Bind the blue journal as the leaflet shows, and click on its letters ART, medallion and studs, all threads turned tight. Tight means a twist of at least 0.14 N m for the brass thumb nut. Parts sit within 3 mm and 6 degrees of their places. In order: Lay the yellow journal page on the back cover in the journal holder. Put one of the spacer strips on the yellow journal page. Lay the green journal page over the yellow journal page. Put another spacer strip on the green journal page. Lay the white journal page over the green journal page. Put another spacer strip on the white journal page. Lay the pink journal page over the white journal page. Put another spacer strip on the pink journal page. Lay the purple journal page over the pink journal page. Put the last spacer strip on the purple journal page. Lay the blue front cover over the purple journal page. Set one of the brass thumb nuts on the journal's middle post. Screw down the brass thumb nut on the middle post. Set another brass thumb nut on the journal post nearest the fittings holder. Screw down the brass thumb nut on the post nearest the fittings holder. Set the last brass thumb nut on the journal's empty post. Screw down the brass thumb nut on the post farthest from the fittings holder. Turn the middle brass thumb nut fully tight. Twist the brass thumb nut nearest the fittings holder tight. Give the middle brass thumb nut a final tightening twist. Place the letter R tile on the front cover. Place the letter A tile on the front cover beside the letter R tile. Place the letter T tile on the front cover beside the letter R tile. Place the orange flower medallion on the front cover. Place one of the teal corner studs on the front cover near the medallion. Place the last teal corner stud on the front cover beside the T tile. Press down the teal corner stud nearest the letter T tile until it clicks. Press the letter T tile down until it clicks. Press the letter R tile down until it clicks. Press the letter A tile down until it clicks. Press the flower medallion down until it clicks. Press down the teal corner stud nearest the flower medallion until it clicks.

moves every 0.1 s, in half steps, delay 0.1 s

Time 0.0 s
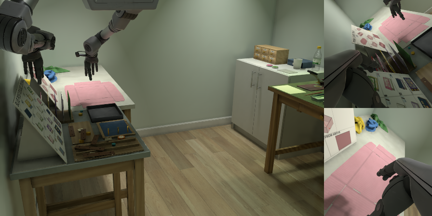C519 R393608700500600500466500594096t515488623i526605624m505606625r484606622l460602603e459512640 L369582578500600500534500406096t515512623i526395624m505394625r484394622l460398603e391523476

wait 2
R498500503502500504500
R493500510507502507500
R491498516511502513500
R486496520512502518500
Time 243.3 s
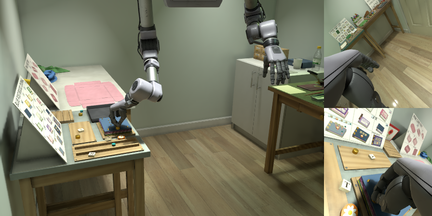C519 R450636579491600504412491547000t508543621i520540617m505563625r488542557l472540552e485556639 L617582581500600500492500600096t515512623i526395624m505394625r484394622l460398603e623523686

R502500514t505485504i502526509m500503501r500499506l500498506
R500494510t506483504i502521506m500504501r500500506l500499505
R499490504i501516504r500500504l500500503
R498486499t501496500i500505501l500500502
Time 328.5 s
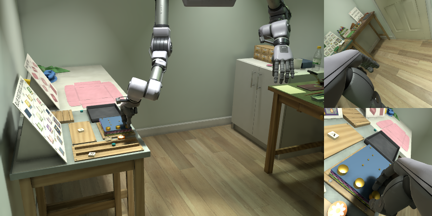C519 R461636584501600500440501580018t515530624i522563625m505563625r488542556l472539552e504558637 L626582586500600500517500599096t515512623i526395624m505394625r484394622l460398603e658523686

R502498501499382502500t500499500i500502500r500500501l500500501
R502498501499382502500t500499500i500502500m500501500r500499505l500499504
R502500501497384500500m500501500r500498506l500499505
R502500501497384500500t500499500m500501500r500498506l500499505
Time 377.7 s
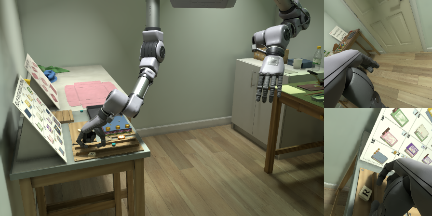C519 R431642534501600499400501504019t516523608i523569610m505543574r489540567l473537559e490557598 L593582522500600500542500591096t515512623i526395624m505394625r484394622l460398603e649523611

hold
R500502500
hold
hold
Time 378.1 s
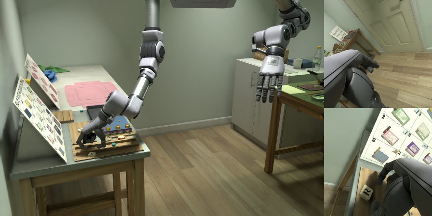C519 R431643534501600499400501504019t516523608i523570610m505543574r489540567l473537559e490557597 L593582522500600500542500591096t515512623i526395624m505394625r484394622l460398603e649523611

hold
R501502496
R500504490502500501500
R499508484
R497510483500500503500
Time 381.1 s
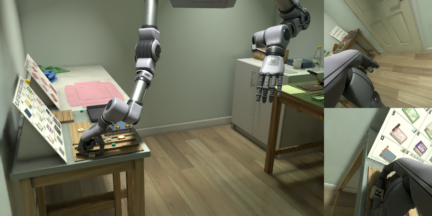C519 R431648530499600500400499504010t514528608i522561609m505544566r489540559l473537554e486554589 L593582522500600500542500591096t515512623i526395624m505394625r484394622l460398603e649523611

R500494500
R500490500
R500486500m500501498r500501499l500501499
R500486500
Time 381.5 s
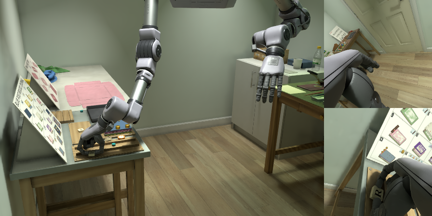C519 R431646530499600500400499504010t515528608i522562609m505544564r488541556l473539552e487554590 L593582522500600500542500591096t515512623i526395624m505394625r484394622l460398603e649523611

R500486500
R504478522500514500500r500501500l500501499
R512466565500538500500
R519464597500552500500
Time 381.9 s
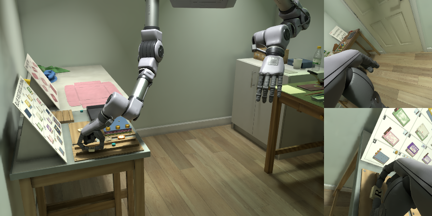C519 R432641536499600500401499517010t515528608i522562609m505545563r488543556l472540551e491556597 L593581522500600500542500591096t515512623i526395624m505394625r484394622l460398603e649523611

R520466607500558500500
R520472607500562500500
R520480607500562500500
R520486607503560500500
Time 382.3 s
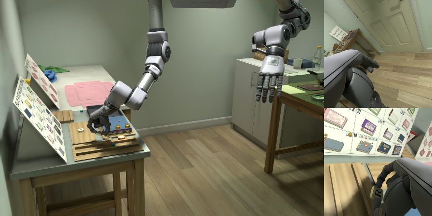C519 R436635559499600499418500558010t515528608i522562609m505545563r488543556l472540551e498558610 L593582522500600500542500591096t515512623i526395624m505394625r484394622l460398603e650523611

R518490609503560500500
R518496606503560500500
R517502608501560498500
R518508609500562500500
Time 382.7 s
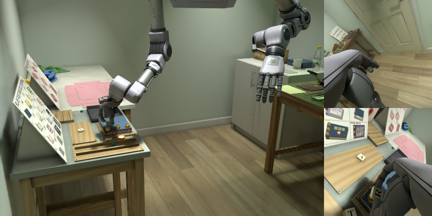C519 R440634583500600499452501588010t515528608i522562609m505545563r488543556l472540551e498559623 L593581522500600500542500591096t515512623i526395624m505394625r484394622l460398603e650523611

R520516607502560501500
R516520588503550500500
R506518546501526498500
R500512514
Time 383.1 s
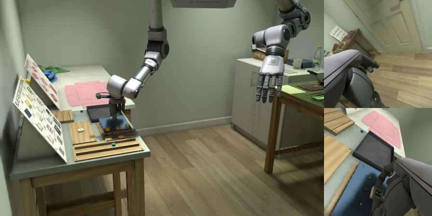C519 R443637600500600500484500599010t515528608i522562609m505545563r488543556l472540551e495558633 L593582522500600500542500591096t515512623i526395624m505394625r484394622l460398603e649523611

hold
hold
R500500500500502500500
hold
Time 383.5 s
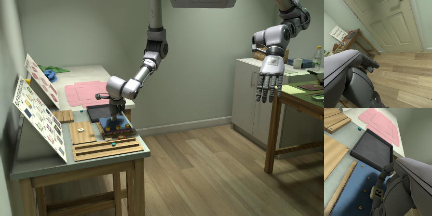C519 R443638601500600500485500599010t515528608i522562609m505545563r488543556l472540551e494558633 L593582522500600500542500591096t515512623i526395624m505394625r484394622l460398603e649523611

R500500500500500500500
R495500497
R488502496502498497500
R481506496503496495500
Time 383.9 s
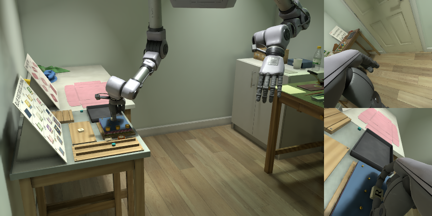C519 R442638600501600500484500599010t515528608i522562609m505545563r488543556l472540551e493558633 L593582522500600500542500591096t515512623i526395624m505394625r484394622l460398603e649523611

R475508497503496495500
R480508498503496495500
R487508498
R498510499
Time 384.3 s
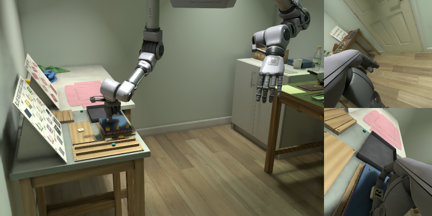C519 R438640600504600503481498598010t515528608i522562609m505545563r488543556l472540551e489559630 L593582522500600500542500591096t515512623i526395624m505394625r484394622l460398603e649523611

R502510501
R500506500
hold
hold
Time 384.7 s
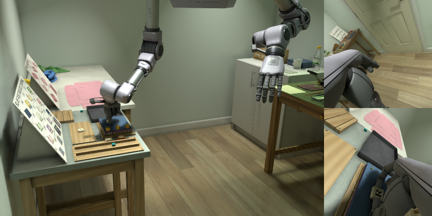C519 R438641600504600503481498598010t515528608i522562609m505545563r488543556l472540551e489559629 L593582522500600500542500591096t515512623i526395624m505394625r484394622l460398603e649523611

Rt502504499i500496499
Rt501501500i500499500
Rt500499500i500501500
hold
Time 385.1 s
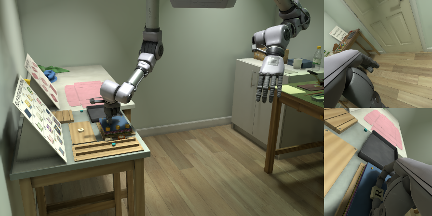C519 R438641600504600503481498598011t515527608i522562609m505545563r488543556l472540551e489559629 L593582522500600500542500591096t515512623i526395624m505394625r484394622l460398603e649523611

Rt500499500i500501500
Rt500499500i500501500
Rt500497500i501503500
Rt500496500i501504500
Rt500497500i500504500m500500502r500499501l500499501
hold
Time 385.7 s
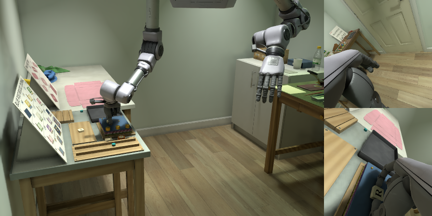C519 R438641600504600503481498598017t515524608i523566609m505545563r488543556l472540551e489559629 L593582522500600500542500591096t515512623i526395624m505394625r484394622l460398603e649523611

hold
R501494498r500500501
R501486498
R500480500t500501500m500499503r500499503l500499503
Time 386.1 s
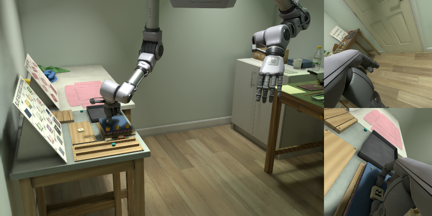C519 R438640600504600503481498598019t515523608i523568609m505545565r488542557l472539552e489559630 L593582522500600500542500591096t515512623i526395624m505394625r484394622l460398603e649523611

R491478499500498500500t500500501i500502500m500499505r500499505l500499505
R459480488500492503500m500500506r500499506l500499505
R426486477499488504500t500499500m500500506r500499505l500499504
R408498471497484505500
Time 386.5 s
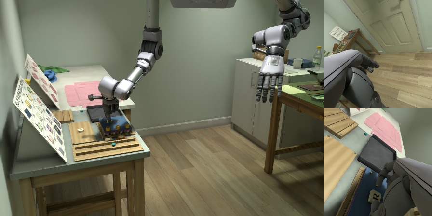C519 R433636598503600503478498597019t515523609i523570609m505544570r489540563l473538557e484558629 L593582522500600500542500591096t515512623i526395624m505394625r484394622l460398603e649523611

R406510473497484505500r500500502l500500502
R415524474497484505500m500500501
R426532477497486505500
R456526486
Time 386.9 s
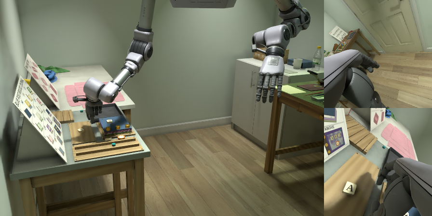C519 R411640591499600500465499594019t515523608i523570609m505544574r489540566l473538559e472558620 L593582522500600500542500591096t515512623i526395624m505394625r484394622l460398603e649523611

R486516495
R500508500
hold
R502500501500498500500
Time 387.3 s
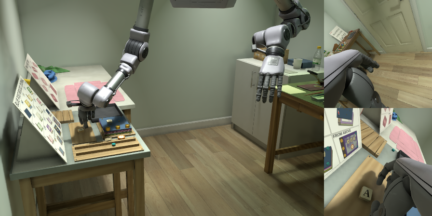C519 R409642591498600500465499594019t515523608i523570609m505544574r489540566l473538559e471557618 L593582522500600500542500591096t515512623i526395624m505394625r484394622l460398603e649523611

hold
hold
R497504498
R491508496
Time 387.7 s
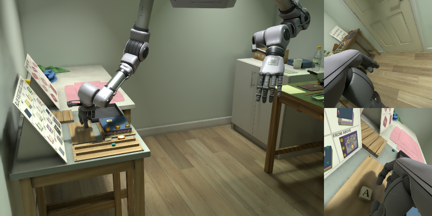C519 R409643591498600500464499593019t515523608i523570609m505544574r489540566l473538559e471557618 L593582522500600500542500591096t515512623i526395624m505394625r484394622l460398603e649523611

R487510494502500501500
R485510494
R489512495
R492512497
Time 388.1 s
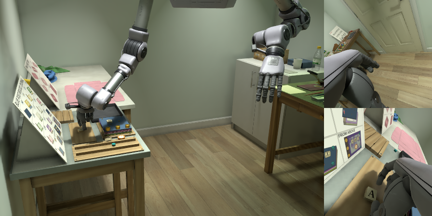C519 R407645590498600501464499593019t515522608i523570609m505544574r489540566l473538559e469557613 L593582522500600500542500591096t515512623i526395624m505394625r484394622l460398603e649523611

R498514499
R500512500
R500510500
R500508500
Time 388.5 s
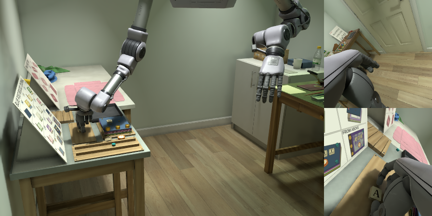C519 R406648590498600501464499593019t515522608i523570609m505544574r489540566l473538559e468556611 L593582522500600500542500591096t515512623i526395624m505394625r484394622l460398603e649523611

R500504500
hold
hold
Rt501504500i500497500
Rt500505500i499495500
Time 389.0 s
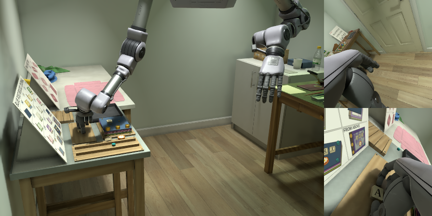C519 R406648589498600501464499593018t515523608i523569609m505544574r489540566l473538559e468556610 L593582522500600500542500591096t515512623i526395624m505394625r484394622l460398603e649523611

hold
Ri500495500
Rt500501500i499495500
Rt500501500
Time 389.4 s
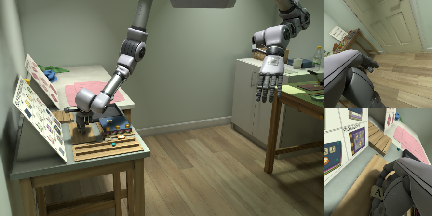C519 R406648590498600501464499593011t515527608i522563610m505544574r489540566l473538559e468556610 L593582522500600500542500591096t515512623i526395624m505394625r484394622l460398603e649523611

Rt500499500i500500499
Rt501502498i500498498m500500499r500500498l500500499
Rt501505498i500496498m500500497r500500497l500500497
Rr500500497
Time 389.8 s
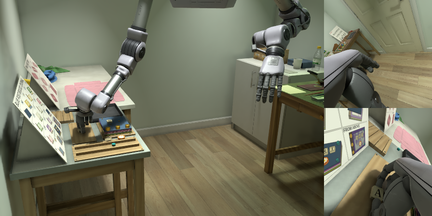C519 R406648590498600501464499593010t515527608i522562609m505544573r489540564l473538558e468556611 L593582522500600500542500591096t515512623i526395624m505394625r484394622l460398603e649523611

Rt501506499i500495499m500500497r500500497l500500498
Rm500500497r500500497l500500498
Ri500494498m500500497r500500497l500500498
Rm500500497r500500497l500500498
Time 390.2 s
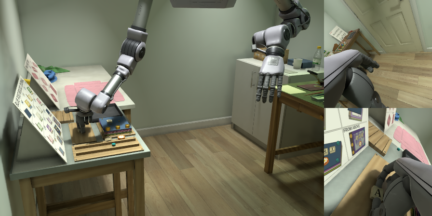C519 R406648589498600501464499593010t515528608i522562609m505544569r489540560l473538555e468556611 L593582522500600500542500591096t515512623i526395624m505394625r484394622l460398603e649523611

Rm500500497r500501497l500501498
R500498500
R500496500m500500497r500501498l500501498
R500490500501500498500
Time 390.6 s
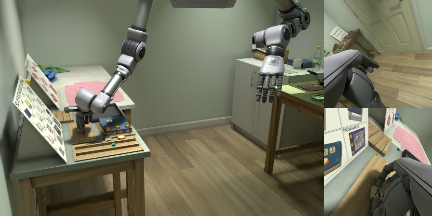C519 R406648589498600501464499593010t515528608i522562610m505544565r488541557l473539553e468556611 L593582522500600500542500591096t515512623i526395624m505394625r484394622l460398603e649523611

R500486500
R500484500m500501498r500501499l500501499
R499486502
R510478503500488500500
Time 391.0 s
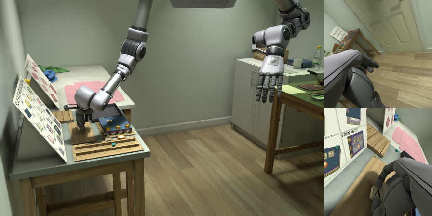C519 R406645590499600501464498593010t515528608i522562610m505545563r488542556l472540552e468556613 L593582522500600500542500591096t515512623i526395624m505394625r484394622l460398603e649523611

R530464506498464499500
R547462514500446497500
R553466515501440498500
R551474511500440500500
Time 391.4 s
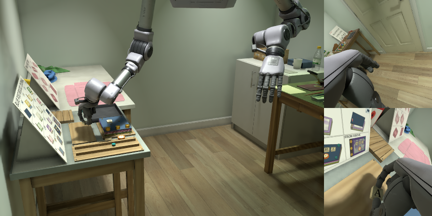C519 R416636592499600501431499572010t515528608i522562610m505545562r488543556l472540551e480558630 L593582522500600500542500591096t515512623i526395624m505394625r484394622l460398603e649523611

R551480511500440500500
R551486511498440499500
R549490510498440499500
R551496511498442499500
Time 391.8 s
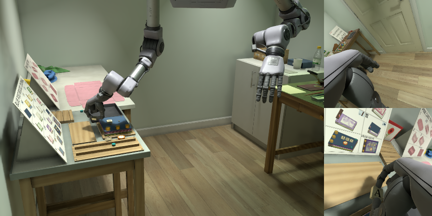C519 R426633594500600501406500534010t515528608i522562610m505545562r488543556l472540551e492555646 L593582522500600500542500591096t515512623i526395624m505394625r484394622l460398603e649523611

R551500511498440499500
R550508513498442499500
R550516513498440499500
R540520509498454499500
